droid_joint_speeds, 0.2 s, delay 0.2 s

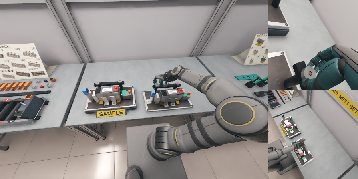R joints 107 26 93 123 2 33 -49, 434 -65 117, -1 2 -100, 89 46 0, 22, tips 11 20 104, 19 55 105, 3 54 104. Torso joints 518. Base. Head -6 53. Camera 14 150 633, 60 -6 -80, -10 -100 0

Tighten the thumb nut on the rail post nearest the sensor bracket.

[1.48, -0.22, 1.79, 0.12, -1.70, -0.03, 3.08, 0.91, 0.000, 0.000, 0.000, 0.000, 0.000, 0.000, 0.000, 0.000, 0.000, -0.001, 0.000, 0.000, 0.00, 0.00, 0.00]
